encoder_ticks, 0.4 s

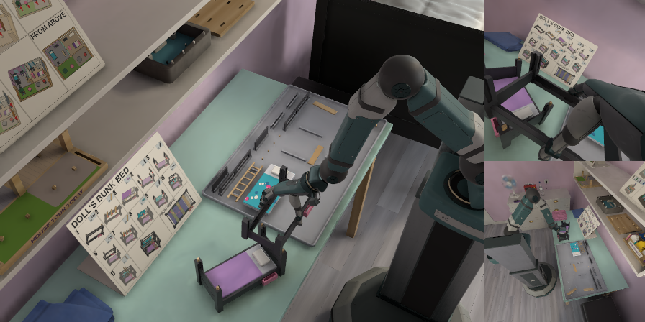R joints 70 40 128 -28 25, 257 -448 180, 27 0 -96, 1 -100 0, 96, tips 16 -15 122, 22 111 121, 5 110 124. Torso joints 757. Base. Camera 1132 -33 1508, -56 -35 -75, -52 85 -1
2839,2506,3502,1731,2332,96,16,-15,122,22,111,121,5,110,124,757,0,0,2048

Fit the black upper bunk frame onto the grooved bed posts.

2840,2505,3503,1731,2331,95,14,14,125,21,79,127,5,86,127,757,124,0,2048
